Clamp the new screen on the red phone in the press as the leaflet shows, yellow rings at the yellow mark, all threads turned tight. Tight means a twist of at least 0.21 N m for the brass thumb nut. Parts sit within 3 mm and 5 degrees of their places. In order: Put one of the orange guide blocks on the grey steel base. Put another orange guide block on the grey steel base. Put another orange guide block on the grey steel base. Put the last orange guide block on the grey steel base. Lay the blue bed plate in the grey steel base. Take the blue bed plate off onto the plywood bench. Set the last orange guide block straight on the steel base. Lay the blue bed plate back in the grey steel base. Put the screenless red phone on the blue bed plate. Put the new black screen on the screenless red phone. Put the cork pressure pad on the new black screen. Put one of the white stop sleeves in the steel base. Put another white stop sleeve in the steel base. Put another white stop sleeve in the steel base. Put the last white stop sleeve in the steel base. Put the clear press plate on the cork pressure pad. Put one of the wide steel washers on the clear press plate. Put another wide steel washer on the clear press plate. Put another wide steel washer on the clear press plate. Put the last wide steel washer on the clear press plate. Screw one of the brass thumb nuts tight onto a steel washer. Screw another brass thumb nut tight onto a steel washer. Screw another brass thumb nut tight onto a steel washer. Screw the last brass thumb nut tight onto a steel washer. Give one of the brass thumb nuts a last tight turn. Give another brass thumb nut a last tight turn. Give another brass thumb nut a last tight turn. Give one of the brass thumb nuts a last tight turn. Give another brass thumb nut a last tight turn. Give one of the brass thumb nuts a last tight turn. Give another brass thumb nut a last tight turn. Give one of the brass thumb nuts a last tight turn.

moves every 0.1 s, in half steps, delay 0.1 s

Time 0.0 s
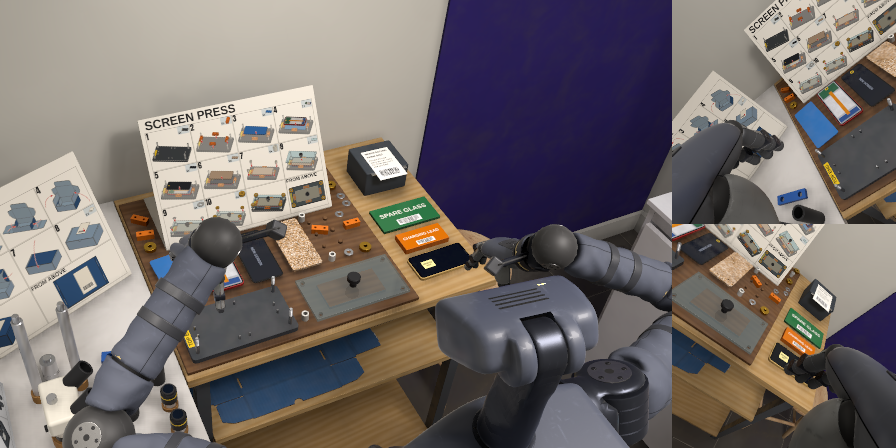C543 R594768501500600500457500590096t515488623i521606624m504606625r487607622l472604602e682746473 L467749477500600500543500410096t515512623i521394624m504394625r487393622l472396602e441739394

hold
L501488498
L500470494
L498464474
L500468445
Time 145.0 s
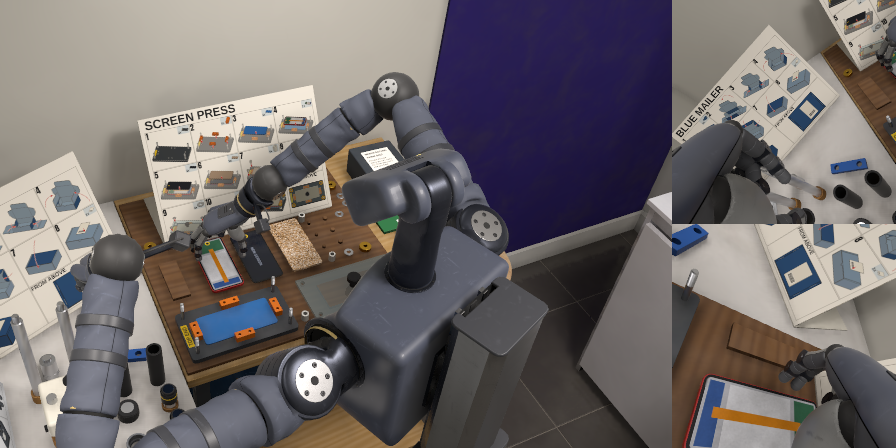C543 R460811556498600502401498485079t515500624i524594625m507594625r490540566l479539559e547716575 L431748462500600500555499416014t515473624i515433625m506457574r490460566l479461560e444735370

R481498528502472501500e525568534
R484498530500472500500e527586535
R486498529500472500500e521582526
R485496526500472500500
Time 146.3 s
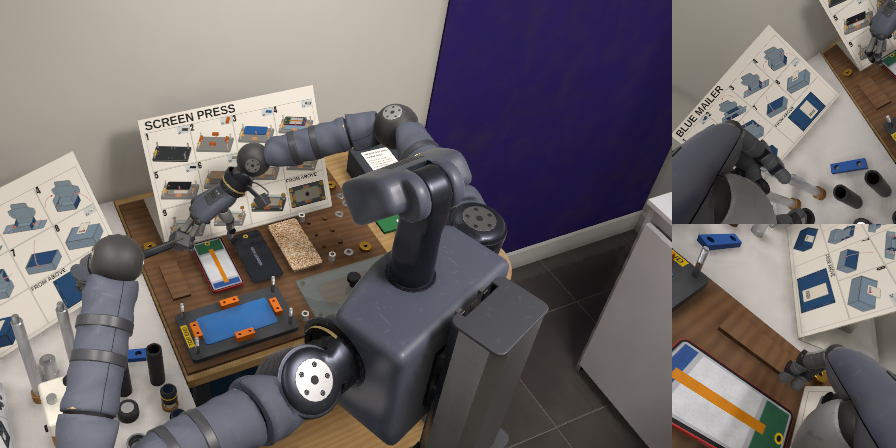C543 R454816565497600502410498456079t515500624i524594625m507594625r490540566l479539559e551741582 L431748462500600500555499416014t515473624i515433625m506457574r490460566l479461560e444734370

R500530500
R500518500
R501512498
hold
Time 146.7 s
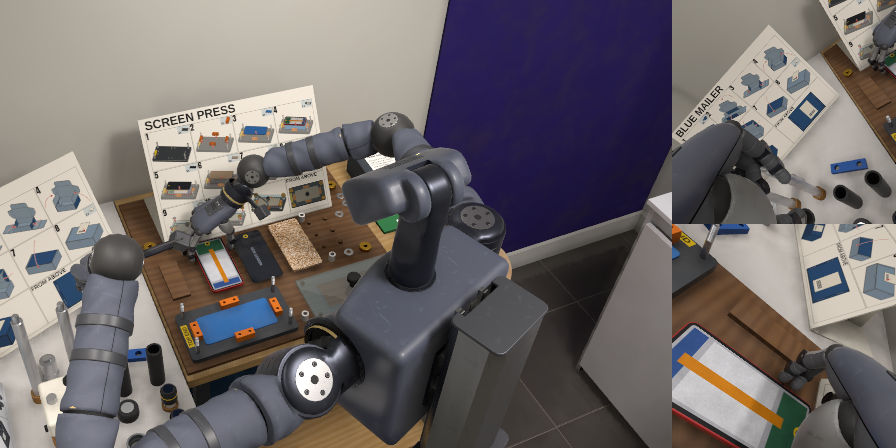C543 R454821565497600502410498456079t515500624i524594625m507594625r490540566l479539559e550744582 L431748462500600500555499416014t515473624i515433625m506457574r490460566l479461560e444734370

hold
hold
Rt500505500i500496500m500495500
Rt500506500i500495500
Rt500506500i500495500m500495500
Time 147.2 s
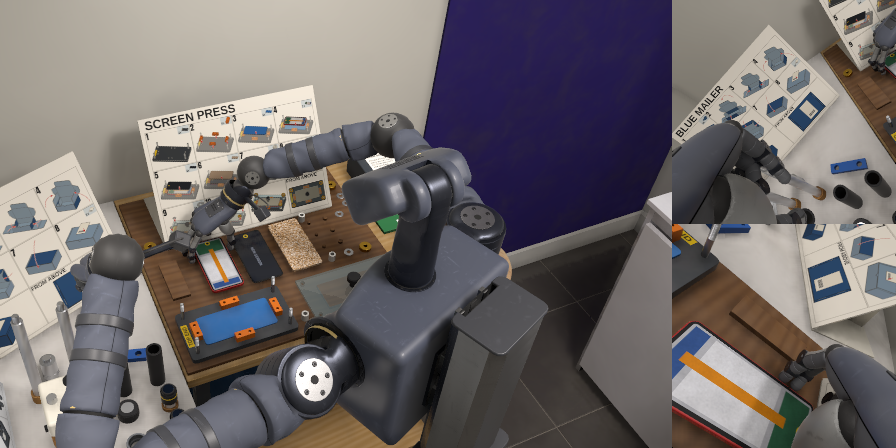C543 R454821565497600502410498456075t515502624i524592625m507592625r490540566l479539559e550744582 L431748462500600500555499416014t515473624i515433625m506457574r490460566l479461560e444734370

Rt500501500i500495500m500495500
Rt500508500i500497500m500497500
Rt501522499i499491500m500491499r500501498l500500498
Rt502536496i499485500m499486498r500500497
Rt502538495i499483500m499483498l501500497
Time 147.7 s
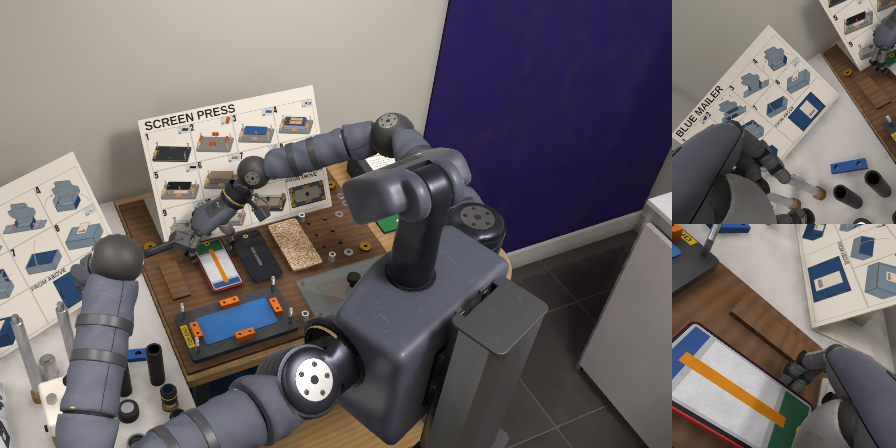C543 R454821565497600502410498456069t515505624i524589625m507589625r490540564l479539558e550744582 L431748462500600500555499416014t515473624i515433625m506457574r490460566l479461560e444734370

Rt502538494i499481499m499481497r500500497
R500494500r500500497l501501497
R500488500
R500478500r500500497l500500498e500482500 Le501500498
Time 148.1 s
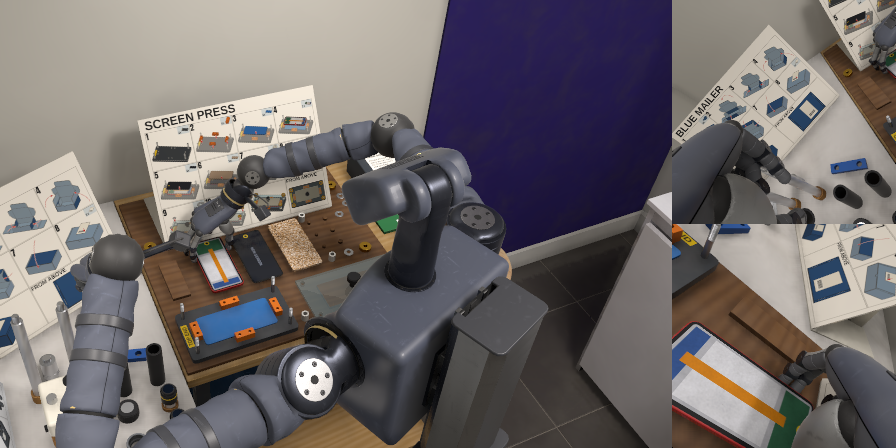C543 R454820565497600502410498456068t515506624i524589626m506589625r490540561l479540555e550744582 L431748462501600500555499416014t515473624i515433625m506457574r490460566l479461560e444734370

R500466500500496500500l500500498e502482501
R501450491498478499500e504490501
R504440479497460501500r500501498l500501498
R508444455496448499500
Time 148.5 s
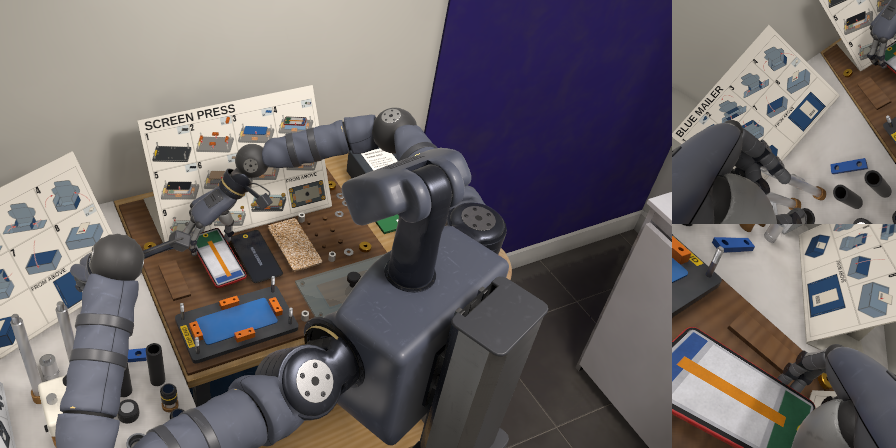C543 R455810563496600501418498443068t515506625i524588626m506589625r491540559l479540553e551742582 L431748462501600500555499416014t515473624i515433625m506457574r490460566l479461560e444734370

R512456431496442499500
R515472416496438499500r499501499l500501499e470508487
R516484412497438498500e462504482
R515490409495438497500e452506475
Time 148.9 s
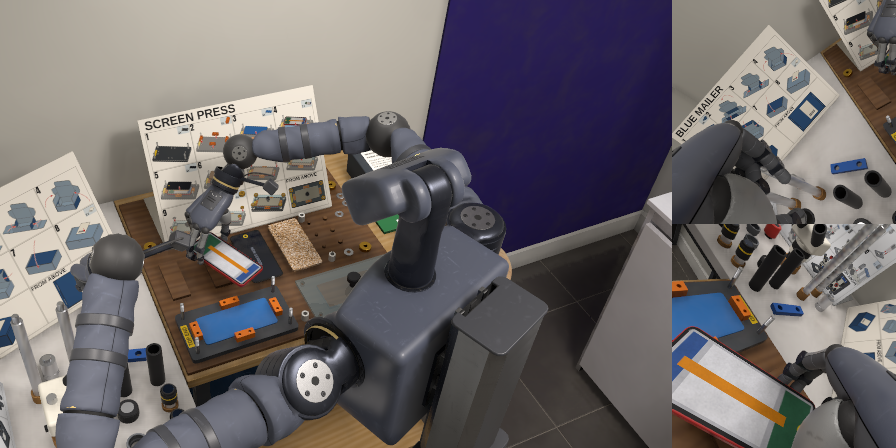C543 R458804546497600497451496413068t515506625i524588626m506589625r490541557l478541551e545743580 L431748462501600500555499416014t515473624i515433625m506457574r490460566l479461560e444734370

R515492409495438497500r500501499
R517494410496438495500
R517498410498440496500
R515502409498440496500e436508452
